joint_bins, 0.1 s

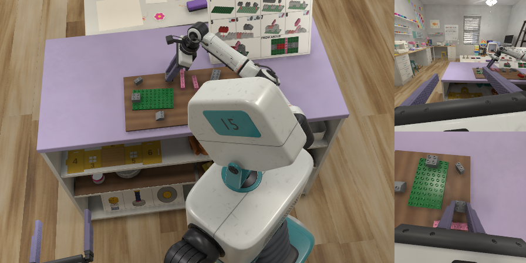R joints 56 38 -30 63 -116 84 -35, 646 -340 832, 34 30 -89, 66 -75 0, 30. L joints -12 36 56 123 -67 77 -29, 395 355 1065, 74 -67 -10, -65 -74 16, 128. Torso joints 293. Base. Camera -164 439 2182, 35 -40 -85, -77 -64 -1

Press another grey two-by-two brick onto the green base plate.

131 128 127 132 128 132 133 3 128 128 128 128 128 128 128 255 128 128 128 128
